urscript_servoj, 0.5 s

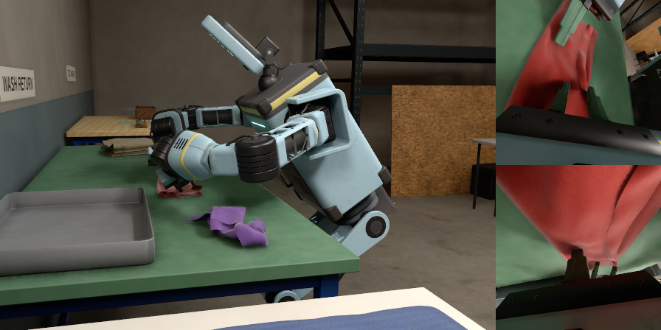R joints 119 34 -90 108 97 -53 -20, 488 -2 18, 0 61 -79, -100 0 -1, 0. L joints 110 51 -84 108 -51 61 -35, 435 94 27, -31 -75 -59, -89 1 46, 32. Torso joints 286. Base. Camera 581 1567 339, -22 -96 -17, -97 22 1
servoj([2.0754, 0.6006, -1.5656, 1.8899, 1.6845, -0.9245, -0.3541]) # right
rq_move(255) # right
servoj([1.9181, 0.8892, -1.4614, 1.8927, -0.8898, 1.0721, -0.6127]) # left
rq_move(180) # left
set_torso([0.286])
set_base([0.000, 0.000, 0.0000])

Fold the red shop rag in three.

servoj([2.0864, 0.6281, -1.5505, 1.9060, 1.7127, -0.9511, -0.3631]) # right
rq_move(254) # right
servoj([1.9580, 0.8809, -1.4661, 1.9139, -0.9373, 1.0769, -0.5774]) # left
rq_move(201) # left
